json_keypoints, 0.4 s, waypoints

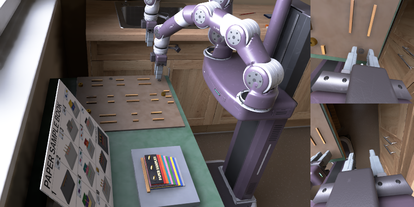R 343 -419 941, 0 0 -100, 0 -100 0, 37. L 319 -255 843, 1 0 -100, -1 -100 0, 28. Base. Camera 623 941 1555, -20 -79 -59, -98 19 8
{"right": {"points": [342.9, -419.1, 1061.3, 342.7, -390.2, 941.4, 342.7, -447.2, 941.2]}, "left": {"points": [318.3, -254.3, 962.8, 319.0, -278.5, 842.8, 319.4, -230.6, 842.7]}, "base": [0.0, 0.0, 0.000]}

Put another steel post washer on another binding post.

{"right": {"points": [343.2, -419.2, 1061.2, 342.9, -390.3, 941.3, 342.8, -447.3, 941.1]}, "left": {"points": [318.3, -252.7, 938.3, 318.1, -277.2, 818.4, 318.0, -229.3, 818.2]}, "base": [0.2, 0.0, 0.000]}
